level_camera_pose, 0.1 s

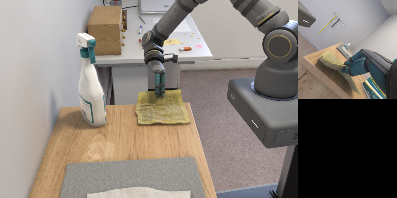R 29 505 901, 3 86 -51, 4 -52 -86, 0, tips 13 34 105, 18 43 106, 3 39 105. Camera 549, -1 50 86, 100 2 0
R507626475503586449504448414000t500500500i500500500m500500500

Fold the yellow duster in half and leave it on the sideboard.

R507622471502594467505467406000t506537475i496472483m502487491
